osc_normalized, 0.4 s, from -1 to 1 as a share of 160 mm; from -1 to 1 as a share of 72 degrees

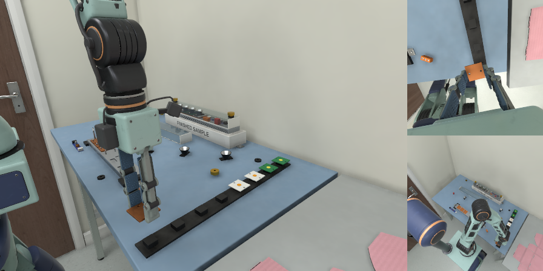R 246 -200 85, 1 0 -100, 10 -100 0, 45. Base. Camera 97 -579 355, 59 73 -34, 77 -64 -4

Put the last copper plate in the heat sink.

[0.136, 0.506, 0.094, 0.005, 0.001, 0.219, 0.50, 0.000, 0.000, 0.000]
